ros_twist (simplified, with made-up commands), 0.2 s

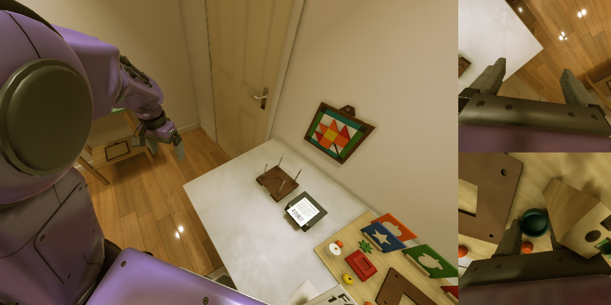R 203 -644 30, 0 0 -100, -2 -100 0, 46. L 401 329 329, 0 0 -100, 0 100 0, 94. Base. Camera 126 23 714, 64 20 -74, 30 -95 0

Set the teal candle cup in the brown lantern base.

right_twist: {linear: {x: 0.001, y: 0.000, z: 0.194}, angular: {x: 0.00, y: 0.00, z: 0.00}}
right_gripper: {position: 0.038}
left_twist: {linear: {x: 0.000, y: 0.000, z: 0.000}, angular: {x: 0.00, y: 0.00, z: 0.00}}
left_gripper: {position: 0.094}
cmd_vel: {linear: {x: 0.000, y: 0.000}, angular: {z: 0.00}}
